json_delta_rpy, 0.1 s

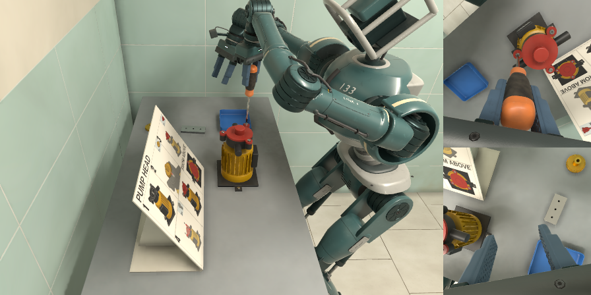R 404 -287 279, 39 15 -91, 35 -94 0, 56. L 346 -118 344, 3 -6 -100, 85 53 0, 29. Base. Camera 644 824 808, -18 -78 -59, -98 20 3

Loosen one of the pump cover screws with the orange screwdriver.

{"left": {"position": {"x": 0.3, "y": 0.0, "z": -3.7}, "rotation": {"roll": 0.0, "pitch": 0.0, "yaw": -0.5}, "grip": 0.00}}
